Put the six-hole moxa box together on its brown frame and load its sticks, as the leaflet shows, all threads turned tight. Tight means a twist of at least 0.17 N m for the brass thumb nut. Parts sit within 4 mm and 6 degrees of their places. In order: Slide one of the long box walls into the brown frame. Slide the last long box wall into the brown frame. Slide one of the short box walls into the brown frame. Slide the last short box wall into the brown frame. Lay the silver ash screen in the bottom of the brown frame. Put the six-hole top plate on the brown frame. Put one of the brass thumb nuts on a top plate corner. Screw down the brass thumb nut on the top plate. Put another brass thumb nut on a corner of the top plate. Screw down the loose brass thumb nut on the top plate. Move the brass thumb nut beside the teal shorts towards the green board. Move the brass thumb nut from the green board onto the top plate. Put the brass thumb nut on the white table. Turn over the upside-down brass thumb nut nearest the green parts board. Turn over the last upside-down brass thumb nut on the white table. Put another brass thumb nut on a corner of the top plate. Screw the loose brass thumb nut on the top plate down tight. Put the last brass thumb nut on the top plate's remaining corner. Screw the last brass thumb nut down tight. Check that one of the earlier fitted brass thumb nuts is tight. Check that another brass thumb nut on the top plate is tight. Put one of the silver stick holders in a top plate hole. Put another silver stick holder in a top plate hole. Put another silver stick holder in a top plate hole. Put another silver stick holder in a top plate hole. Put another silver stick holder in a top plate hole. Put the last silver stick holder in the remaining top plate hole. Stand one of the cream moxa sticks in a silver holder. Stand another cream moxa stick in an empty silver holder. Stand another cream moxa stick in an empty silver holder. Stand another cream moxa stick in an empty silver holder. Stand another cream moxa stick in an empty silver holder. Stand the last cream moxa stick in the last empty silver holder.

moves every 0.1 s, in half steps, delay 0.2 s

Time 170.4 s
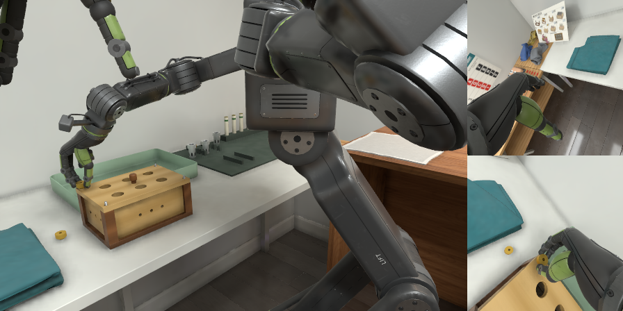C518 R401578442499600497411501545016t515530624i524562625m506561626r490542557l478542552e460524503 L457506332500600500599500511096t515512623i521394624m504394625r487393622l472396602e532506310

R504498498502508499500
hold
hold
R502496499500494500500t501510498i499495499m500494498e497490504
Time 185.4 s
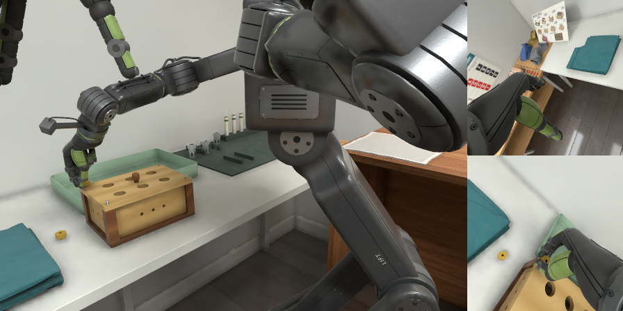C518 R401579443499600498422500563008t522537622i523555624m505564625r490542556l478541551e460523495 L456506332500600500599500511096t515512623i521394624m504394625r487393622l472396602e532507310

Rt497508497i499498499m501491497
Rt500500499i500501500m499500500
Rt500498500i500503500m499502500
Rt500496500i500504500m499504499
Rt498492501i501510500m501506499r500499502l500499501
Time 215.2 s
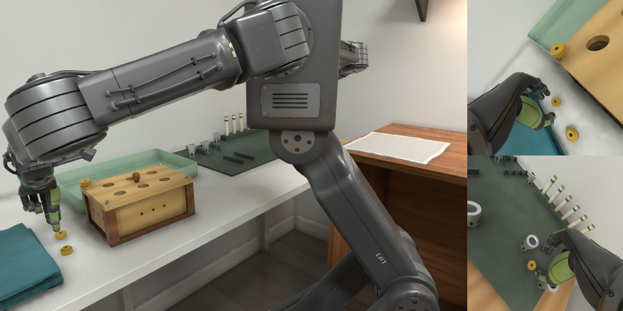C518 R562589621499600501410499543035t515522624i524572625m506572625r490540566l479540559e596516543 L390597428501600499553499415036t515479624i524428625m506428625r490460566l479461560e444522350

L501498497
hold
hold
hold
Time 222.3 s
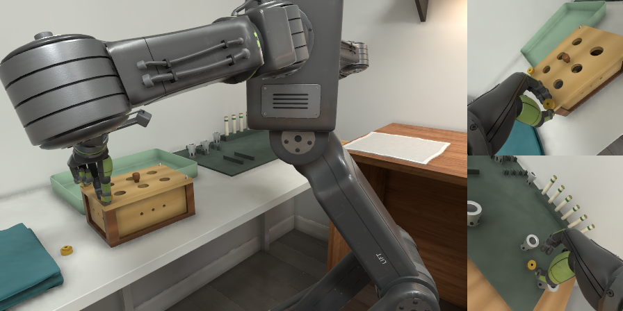C518 R562589621499600501410499543035t515522624i524572625m506572625r490540566l479540559e596516543 L424577420504600502552499415016t515471624i524439625m507441625r490458556l478458551e458511328

L501502497501514502500
L502502499500528504500
L502502499500534504500t503481495
L502502499499538503500
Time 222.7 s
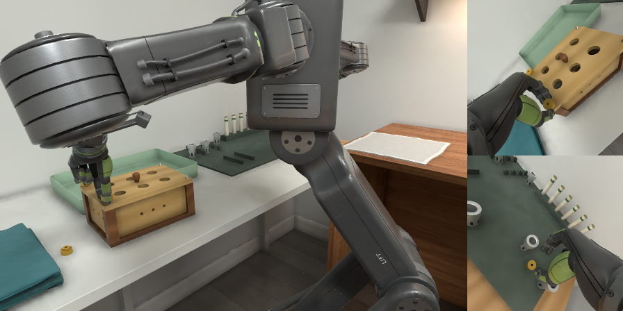C518 R562589621499600501410499543035t515522624i524572625m506572625r490540566l479540559e596516543 L424577420502600502546500411016t516471624i524439625m507442624r490457556l478458551e458511328

L504502498499548503500i498510497m499507498
L504502498500560500500
L502502499501568497500
L504502500501578497500
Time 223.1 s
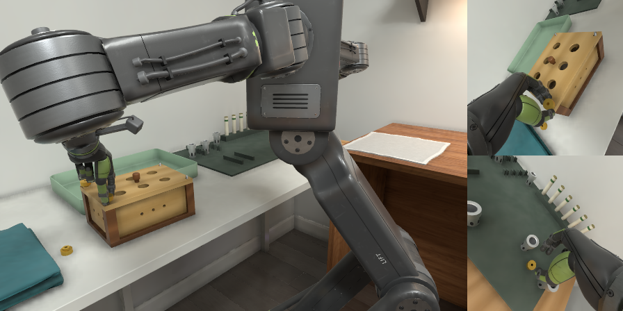C518 R562589621499600501410499543035t515522624i524572625m506572625r490540566l479540559e596516543 L424577420499600500515500401016t516471625i524438626m506442625r490457556l478458551e457510329

L504502500504590498500
L504502500504600498500t501482494m500506497
L504502500502606499500
L506502499502610499500e448506585
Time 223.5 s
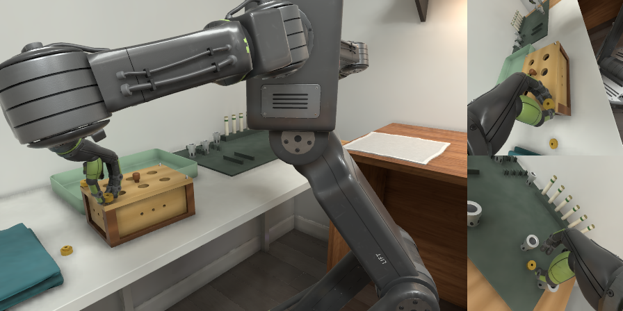C518 R562589620499600501410499543035t515522624i524572625m506572625r490540566l479540559e596516543 L425577421500600502455502411016t516471625i524438626m506442625r490457556l478458551e451513337

L506502499502610499500
L504502500502610499500
L504502498500610500500e467496583
L504500498500600500500
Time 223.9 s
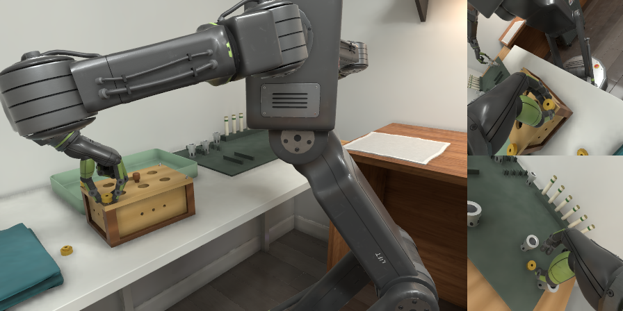C518 R562589621499600501410499543035t515522624i524572625m506572625r490540566l479540559e596516543 L426578421501600503404502472016t515472625i523440625m506442624r490457556l478458551e441515353

L502498499500582500500
L502498499500556500500
L502498499500526500500
hold
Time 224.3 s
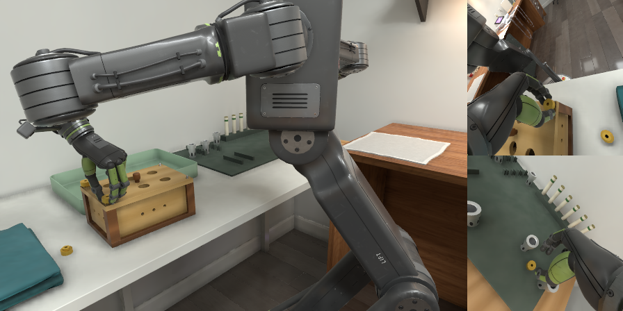C518 R562589621499600501410499543035t515522624i524572625m506572625r490540566l479540559e596516543 L426578421502600502408501538016t517472625i524439626m506442624r490457556l478458551e435515368

hold
L497496499499492503500t500486497i499507498m500504499
L495494498498482505500t500495499i500503499m500501499
L495492498499458503500t500502500i500499500m500499500e505492478
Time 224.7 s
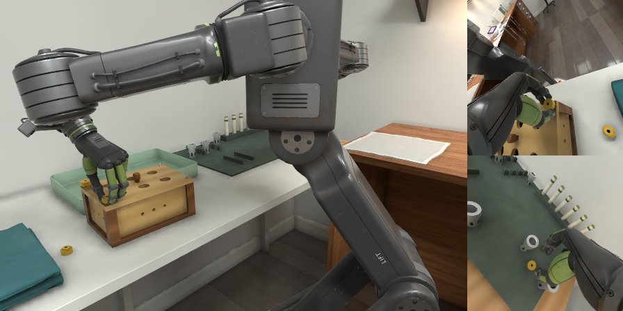C518 R562589621499600501410499543035t515522624i524572625m506572625r490540566l479540559e596516543 L426578421502600502410501544016t517472625i524439626m506442625r490457556l478458551e435515369

L496492497500432500500t501504500i499497500m500498499e511496459
L498494496500412500500t501505500i499496500m500496500e518502442
L500498496500400500500t500506499i499492499m500491499r500502503l501501504
L500498496500398500500t499502500i500494500m500491500r500503504l500501503
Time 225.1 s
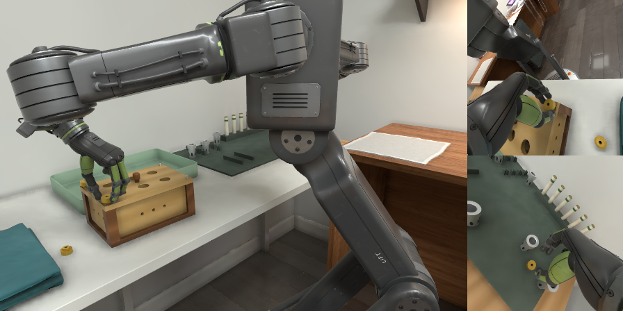C518 R562589621499600501410499543035t515522624i524572625m506572625r490540566l479540559e596516543 L425577421500600501400500506022t516474625i524436626m506438625r490457556l478458551e436514365

L500498496500396500500t499499500i500497500m500495500r500502506l501502506e540498418
L498498496502394499500l500501503
L500498496502394499500l500500503
L501500497500400500500r500500502l500500502e549486431
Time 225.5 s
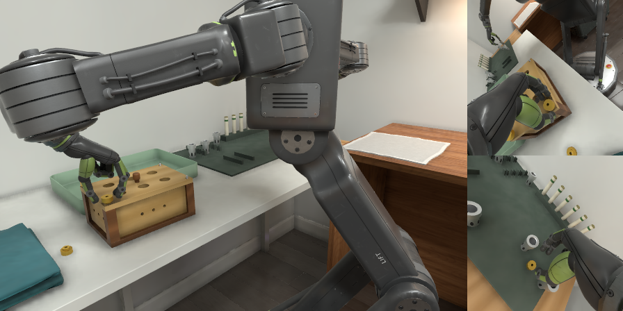C518 R562589620499600501410499543035t515522624i524572625m506572625r490540566l479540559e596516543 L425577420500600500425500433032t516477624i523430626m506430625r490460561l478460556e443515348

L499500498500404500500r500500502
L499498498501412502500r500500502
L499498498501424502500r500500502l501500501
L499500498501430502500t499497500i500503500m500501501l501500501
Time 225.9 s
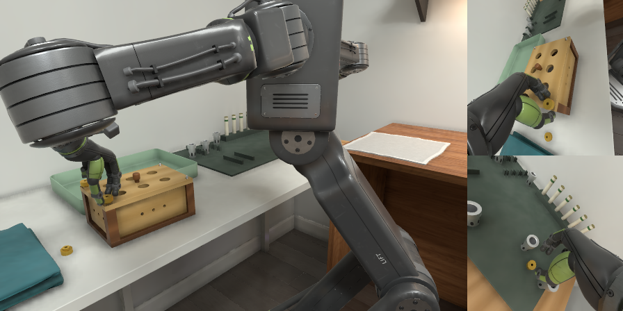C518 R562589620499600501410499543035t515522624i524572625m506572625r490540566l479540559e596516543 L425577420500600500498500400031t516476624i523430626m506430625r490460564l478461558e455511331

L497500499501432502500t499495500i500506500m500509501e519510484
L497500499503430501500t500495500i500506500m500505500
L496502497503438501500t500495500i500506500m500506500
L496500497503462501500t500495500i500505500m500503500
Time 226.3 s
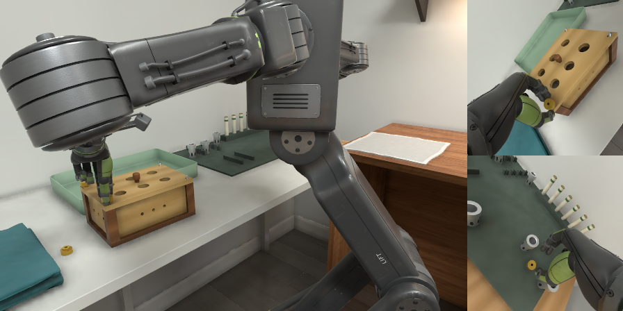C518 R562589621499600501410499543035t515522624i524572625m506572625r490540566l479540559e596516543 L425577420499600500542500409023t515473625i523434626m506435626r490460566l479461559e459512328

L497498499t500497499i500503499m500502499
L497500499500504500500t502490497i499505498m500504498r500500498l500500499
L497500499497526499500t503484495i499508497m500506497r500500497l500500497e493484504
L500500500497548499500t503483495i499508497m500506497e485458505
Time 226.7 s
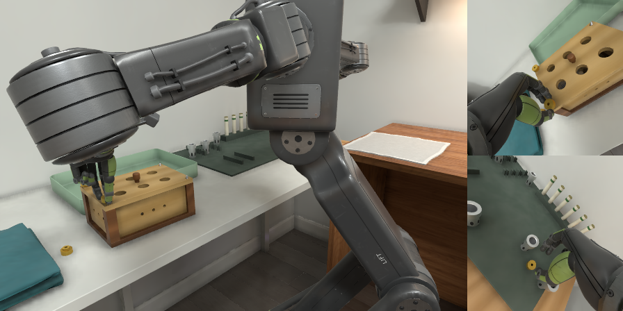C518 R562589620499600501410498543035t515522624i524572625m506572625r490540566l479540559e596516543 L425577420499600502562502422019t514471625i524436626m506438625r490460566l479461559e460514327

L502500499499560498500t501489497i499507498m500503499r500500497l501499497
L502500499501564497500r500500497
L502500499502566499500t501489497l501499498e483492515
L502500499502566499500r500500497l500500498e476492523
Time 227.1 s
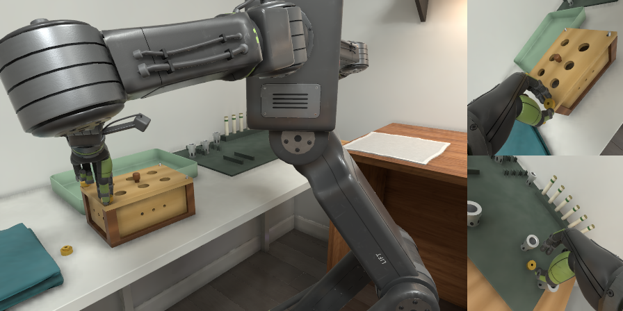C518 R562589620499600501410499543035t515522624i524572625m506572625r490540566l479540559e596516543 L425577420500600500530500405017t515470624i524436626m506439625r490460562l479460556e458508328

L504500498500570500500l500500498
L504500498500584500500t502490497r500499497l500500498
L502500499502598499500t502489497m500504498l500499498
L502498499502606499500t502487496i499508497m500505498r500499498e450516571
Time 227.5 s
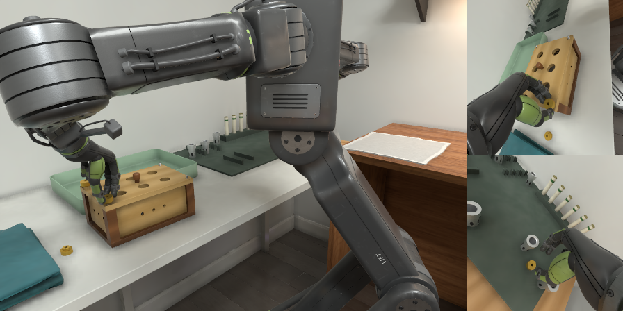C518 R562589621499600501410499543035t515522624i524572625m506572625r490540566l479540559e596516543 L425577420499600500478500402017t515470624i524436626m506439625r490460559l479460553e453507333

L502498499500606500500t502485495i499509497m500505498r500499499l500499499
L502500499500606500500t502484495e453502586
L502500499500606500500i498509497m500505498r500499499
L499500498500606500500r499499499e464492586
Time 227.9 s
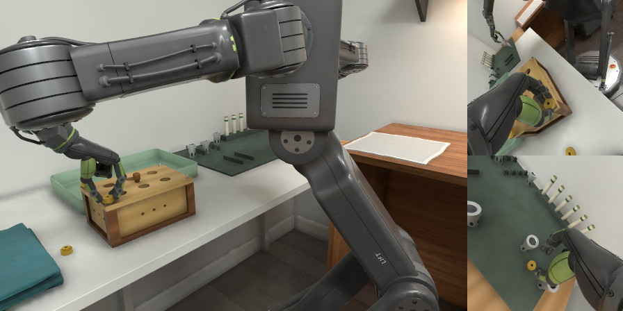C518 R562589621499600501410499543035t515522624i524572625m506572625r490540566l479540559e596516543 L425577420500600502415501447017t515470624i524437625m506439625r490459557l478458551e443511347

L499500498499602503500
L499500498499588503500
L499500498499568503500
L499500498499536503500
